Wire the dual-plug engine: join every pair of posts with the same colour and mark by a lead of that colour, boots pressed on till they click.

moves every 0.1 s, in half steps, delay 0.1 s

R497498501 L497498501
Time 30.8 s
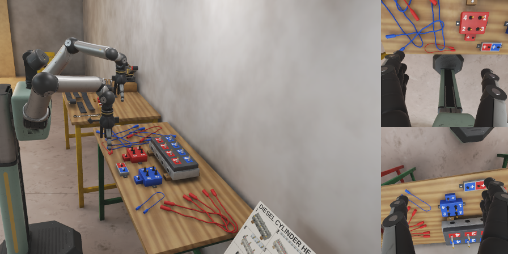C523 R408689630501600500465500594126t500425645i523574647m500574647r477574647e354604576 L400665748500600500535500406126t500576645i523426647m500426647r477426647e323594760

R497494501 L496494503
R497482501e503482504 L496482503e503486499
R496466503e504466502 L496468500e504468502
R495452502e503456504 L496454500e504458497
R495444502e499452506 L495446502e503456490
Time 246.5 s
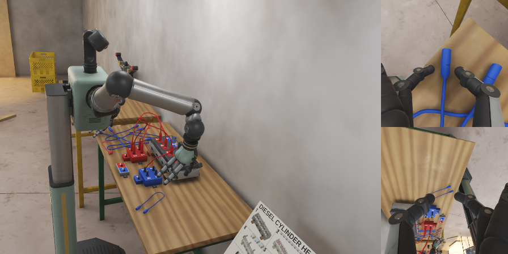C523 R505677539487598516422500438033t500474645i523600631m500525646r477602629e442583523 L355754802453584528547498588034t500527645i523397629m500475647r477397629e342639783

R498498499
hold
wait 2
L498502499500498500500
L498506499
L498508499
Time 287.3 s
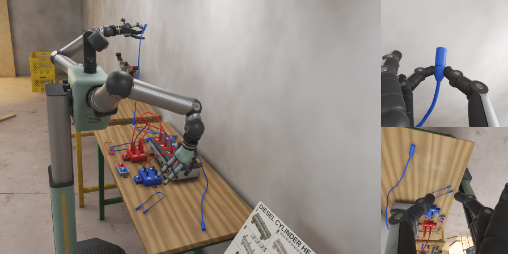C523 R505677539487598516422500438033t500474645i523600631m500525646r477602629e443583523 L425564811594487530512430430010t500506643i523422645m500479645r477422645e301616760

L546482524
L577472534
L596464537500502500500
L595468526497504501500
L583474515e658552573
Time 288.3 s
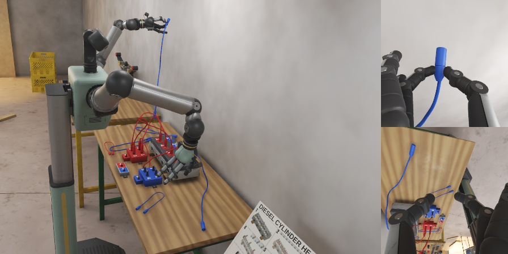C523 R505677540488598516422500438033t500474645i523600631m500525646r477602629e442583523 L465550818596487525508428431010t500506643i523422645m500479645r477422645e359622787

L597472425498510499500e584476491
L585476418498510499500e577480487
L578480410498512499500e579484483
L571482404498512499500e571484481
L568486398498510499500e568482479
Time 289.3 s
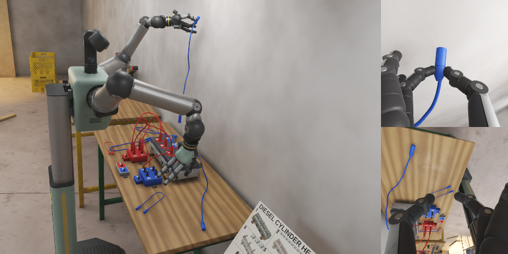C523 R506677539487598516422500438033t500474645i523600631m500525646r477602629e442583523 L511540768599487505494426433010t500506643i523422645m500479645r477422645e399611777

L541496388499512502500
L542498387496512503500
L541498386496512503500
L539500385496512503500
L536500386495512504500
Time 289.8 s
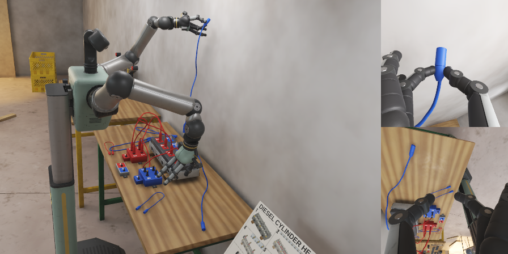C523 R506677539487598516422500438033t500474645i523600631m500525646r477602629e442583523 L524540736599489494488425435010t500506643i523422645m500479645r477422645e415607767

L532502385494512506500
L528506384494512506500e553484440
L526510383494512508500t500467476m500554455e549486438
L522518382492512511500e546484436
L517522382492514514500e542486434
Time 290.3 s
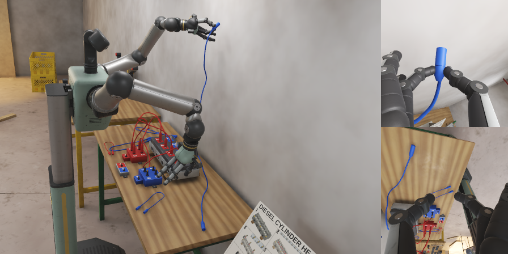C523 R505677539487598516422500438033t500474645i523600631m500525646r477602629e442583523 L534542703598494484486421441010t500506643i523422645m500479645r477422645e428601752

L509526385492514516500
L502530386489514517500
L494538388487512520500
L489546390487512525500
L482554393485512528500
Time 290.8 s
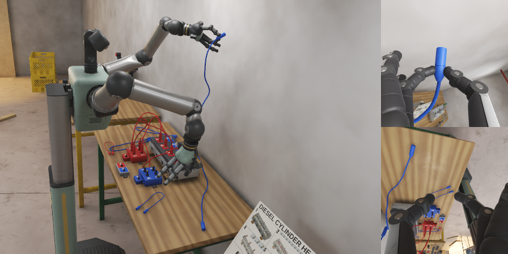C523 R506677539487598516422500438033t500474645i523600631m500525646r477602629e442583523 L538551671596507471492414450010t500506643i523422645m500479645r477422645e438598735

L476560396484512530500
L472566404482510534500t500470480i500501500m500551461r500501501
L468572411481506540500m500552460
L464580424478502545500e505482453
L459588433476500549500t500466476m500554455e494470472
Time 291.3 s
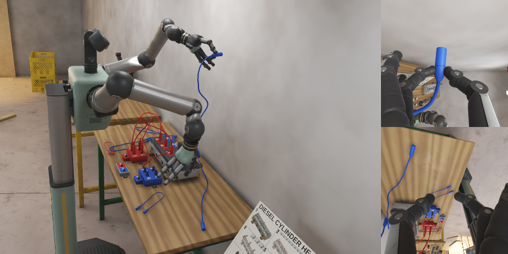C523 R506677539487598516422500438033t500474645i523600631m500525646r477602629e442583523 L533569643587530460516408465010t500506643i523423645m500479645r477422645e443597718

L458592451477494551500e492470482
L460590465476490553500e492476485
L463590480476486553500e496484491
L465592493476482553500e496492498
L467592503479478552500e495494504
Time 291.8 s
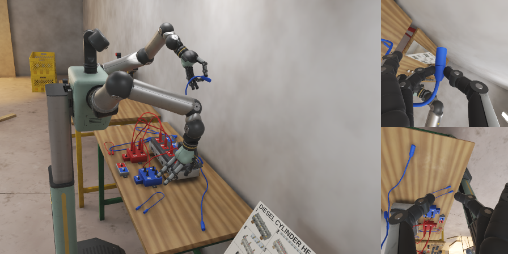C523 R505677539487598516422500438033t500474645i523600631m500525646r477602629e442583523 L523595629569557455559420488010t500506643i523423645m500479645r477423646e442592714

L470590514480474550500e497498510
L471588525480472550500e497502519
L470592534481470549500e497506528
L476594546480468546500e493508539
L479596557481466544500e493518546
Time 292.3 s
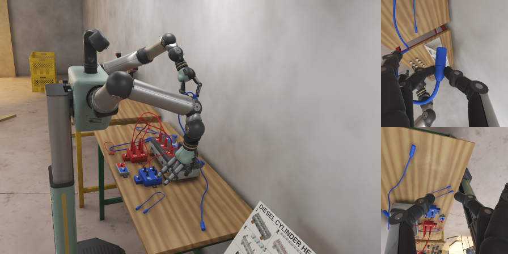C523 R505677539487598516422500438033t500474645i523600631m500525646r477602629e442583523 L515621633548576456588456519010t500506643i523423645m500479645r477423646e440592720

L484594568483468541500e497538553
L485592578482472538500t500468478m500553457e491542563
L490588587482480534500t500471482m500550463
L493580594482488525500t500476486i500502501m500545470r500502500
L495578602482498517500t500478488m500542474
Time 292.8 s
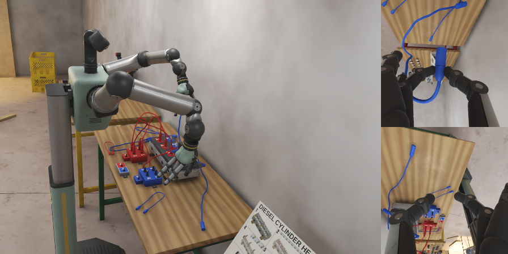C523 R506677539487598516422500438033t500474645i523600631m500525646r477602629e442583523 L511647652530583453588495548010t500506643i523423645m500479645r477423646e438602737

L498572606482506513500t500483492m500535481r500502501
L498572606481516506500t500479489m500539477r500499500
L497574603479524500500t500475485i500499500m500543472
L497582596478528495500t500471481i500498499m500547466r500498499
L497588587478530490500t500467477m500550460
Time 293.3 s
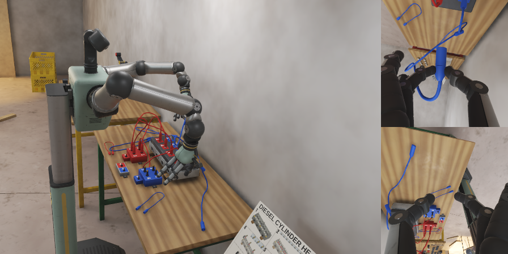C523 R505677539487598516422500438033t500474645i523600631m500525646r477602629e442583523 L511669680517575436591513539011t500508644i523425646m500479645r477424646e430620756

L494600574478530486500t500464474m500553455
L493606560480530482500
L493618544483526484500
L492616528488520484500t500465474
L492594514490514488500
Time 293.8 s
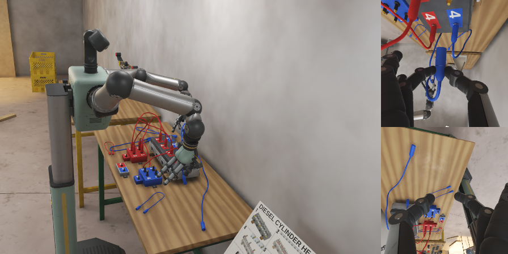C523 R505677539487598516422500438033t500474645i523600631m500525646r477602629e442583523 L510697698505560420599506511010t500507644i523423645m500479644r477423645e430633755

L493562505495508493500
L495530502498502495500t500466476m500552458
Lt500471481i500503501m500548466r500503501
Lt500475485i500507503m500542473r500507503
Lt500481490m500536480
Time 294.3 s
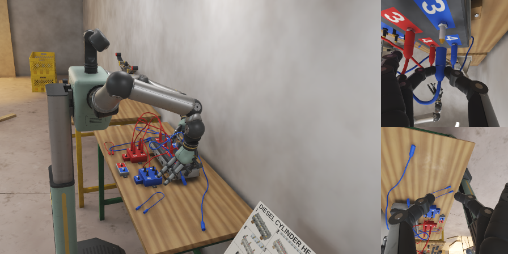C523 R506677539487598516422500438033t500474645i523600631m500525646r477602629e442583523 L509712700503556417600499504010t500507644i523423645m500479645r477423645e432641751

Lt500485493i500503501m500530485r500503501
Li500498499r500498499
Lt500484492i500496498r500496498
L493496501
L493496501i500496499m500529486r500496499
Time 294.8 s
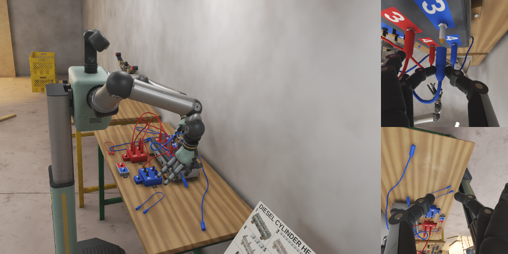C523 R506677539487598516422500438033t500474645i523600631m500525646r477602629e442583523 L509712700504556417600500504011t500508645i523427647m500479645r477427647e432640751

hold
hold
hold
hold
L495502504495502497500
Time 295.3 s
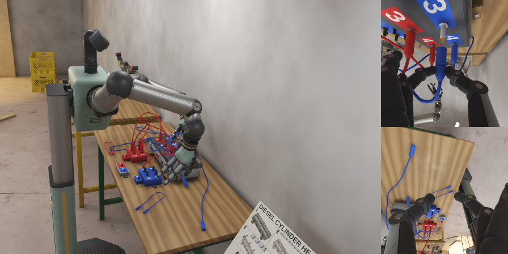C523 R506677539487598516422500438033t500474645i523600631m500525646r477602629e442583523 L509712700504556417600500504011t500508645i523423646m500479645r477423646e432640751

L494506508491502495500
L494512506493500496500
L496512503
L497514501
L497514501
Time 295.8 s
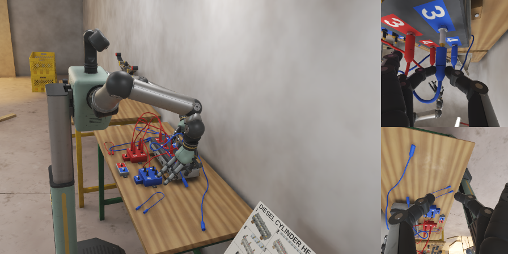C523 R505677539487598516422500438033t500474645i523600631m500525646r477602629e442583523 L509714701504552415600497503011t500508645i523423646m500479645r477423646e432643751

L496508500
hold
hold
hold
hold
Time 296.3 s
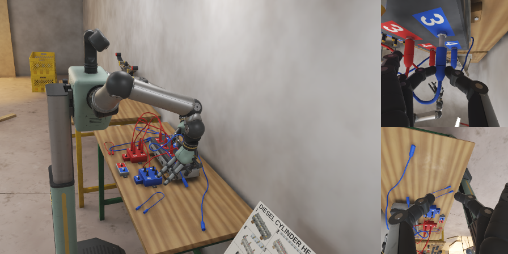C523 R506677539487598516422500438033t500474645i523600631m500525646r477602629e442583523 L509717701504552415600497503011t500508645i523423646m500479645r477423646e432644750

L496508500
L496520500
L496526500
L495530502t500478488m500535482r500500499
L496532500t500474485i500499499m500540477
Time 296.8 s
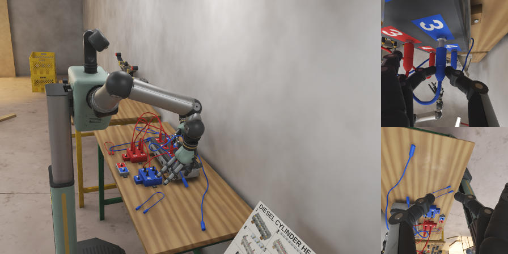C523 R505677539487598516422500438033t500474645i523600631m500525646r477602629e442583523 L509720701504552415600497503011t500508645i523423646m500479645r477423646e433646748

L493536501t500471481m500544471
L495534502t500467475m500548468
Lt500463471m500551463
L496512500t500463470m500553460
L494508499
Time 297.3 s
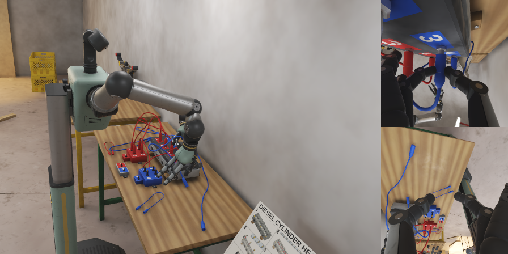C523 R505677539487598516422500438033t500474645i523600631m500525646r477602629e442583523 L509723701504551414600497503010t500507644i523422645m500479644r477423645e434648745

hold
hold
hold
L495518502
L495524502
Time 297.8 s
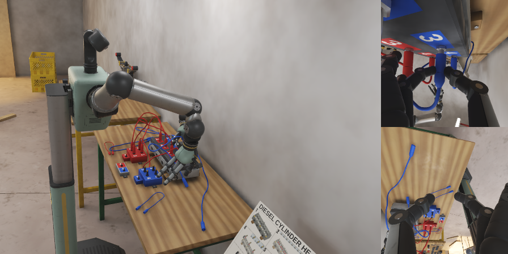C523 R505677539487598516422500438033t500474645i523600631m500525646r477602629e442583523 L509723701504552415600497503010t500507643i523422645m500479644r477423645e434648745

L495524502
hold
L495520502
L493516501
hold
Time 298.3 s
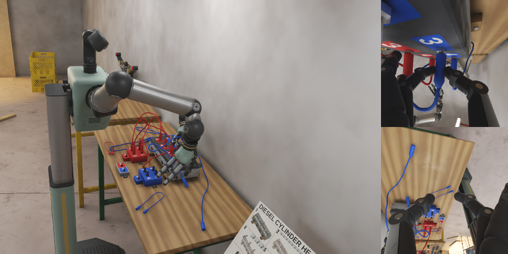C523 R505677539487598516422500438033t500474645i523600631m500525646r477602629e442583523 L509724701504552414600497503010t500507643i523422645m500479644r477423645e435649744

hold
hold
hold
L496516500
L496522500
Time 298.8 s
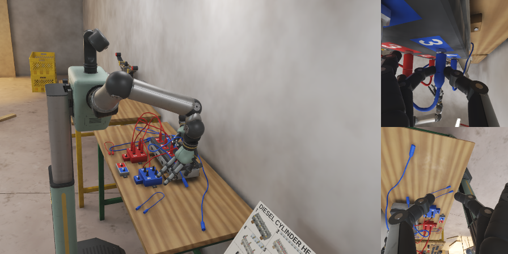C523 R505677539487598516422500438033t500474645i523600631m500525646r477602629e442583523 L509725701504552415600497503010t500507643i523422645m500479644r477423645e434648745

L493520501
hold
L493516501
L493512501
hold
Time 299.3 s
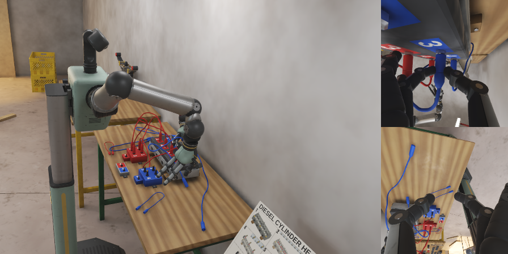C523 R505677539487598516422500438033t500474645i523600631m500525646r477602629e442583523 L509725701504551414600497503010t500506643i523422645m500479644r477423645e435649744

hold
hold
R490522506498500499500 L493508501
R481552515496500495500 L493504501t500471480m500544473
R473582524492500494500 Lt500489494m500518494
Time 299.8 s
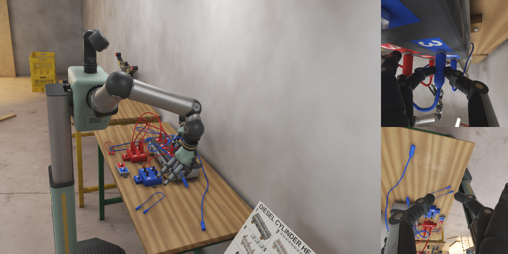C523 R505679539488598515422500438033t500474645i523600631m500525646r477602629e442584523 L509725701504552414600497503010t500507643i523422645m500479644r477423645e434649744

R467600532492498494500 L493500501t500501500m500501500
R467608541492498494500 L495478504502498501500m500500501
R470606548493498492500 L497450510503498504500m500499500
R472602557493498492500 L498414521503494506500t500499499
R474598566494498494500 L496390532505486512500t500503499i500497499m500498499r500497499
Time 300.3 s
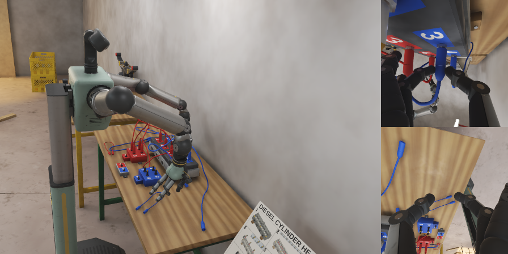C523 R498706548493599508422500437033t500474645i523600631m500525646r477602629e443596517 L509720702504553415600499504015t500509644i523422645m500477646r477423645e433645748

R483588579496496495500 L495386547507478517500t500511501i500489494m500493501r500489495
R492576591499496497500 L495390556507474522500t500516501i500486492m500492501r500486492
R503556601500494500500 L495400561504468527500t500515502i500486492r500484490
R510540605502494501500e539678532 L493408564503462529500i500488492m500498501r500485490
R514522596504494502500e544628549 L490430558502464526500i500490493m500500501r500488492
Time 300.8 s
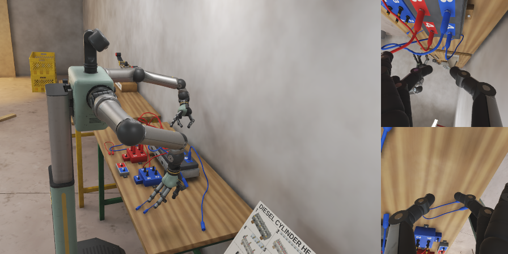C523 R496729571495600506425500434033t500474645i523600631m500525646r477602629e454630516 L509691715513559420595516527032t500521644i523409638m500471646r477410638e424630762

R516508585504494502500e550576551 L488446548499468522500t500503500i500492494m500502501
R515504574503496504500e554538552 L489460542499472520500r500497497
R518500577503496504500e559518554 L489460542499470520500m500503500
R523494585504494505500e565508562 L489462546497466523500i500499499m500503500r500498498
R528490592506494506500e567504570 L485464549494462524500m500503500r500496497
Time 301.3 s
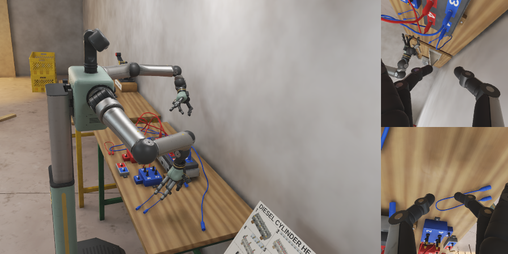C523 R500733594491599509428500431033t500474645i523600631m500525646r477602629e467649529 L508676729524563426576534555037t500526645i523398630m500472647r477400631e415625770

R532490606508494506500e569502582 L483464552493456526500e460488524
R535490614508494506500e571494592 L482468556491454529500r500498498
R535494616508494506500e569482600 L482472556489452528500
R534504615508494506500e563476604 L481476553488450527500i500498498
R525524611506494506500e553476608 L480480550486452526500
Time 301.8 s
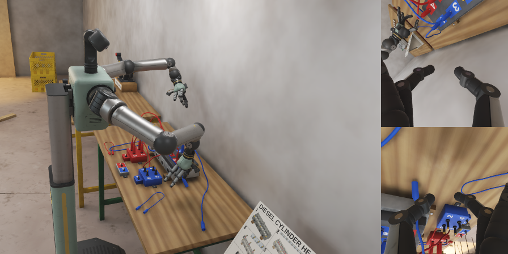C523 R509732623484598515432500427033t500474645i523600631m500525646r477602629e486647552 L504668743536566434537554575034t500526645i523399631m500475647r477397629e404624777

R517540600505494503500e539480600 L481482549486452526500
R509544568504496500500e523498576 L481484549484450526500
R499536536503496499500 L478488545483450523500
R493520512503498499500 L479490543482450522500
R496504500 L480490542482452522500
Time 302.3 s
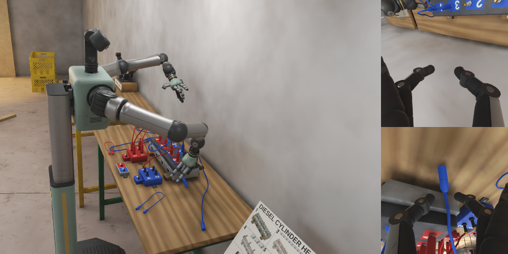C523 R514741646480596518436501423033t500474645i523600631m500525646r477602629e495645574 L500664758549568445486568572034t500526645i523399631m500475647r477398629e392626782

L481494544480450521500
L481496544480450521500
L481498544478450520500
L483500545477450517500
L481502544475450516500
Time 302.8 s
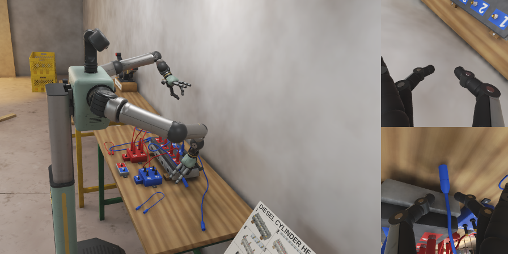C523 R514742646480596518436502423033t500474645i523600631m500525646r477602629e494645573 L495662771558569457444572541034t500526645i523399631m500475647r477398629e383629784

L480504542475452516500
L480506542476452515500e473502504
L480506542476450512500
L480508542474450511500
L480512542473450513500
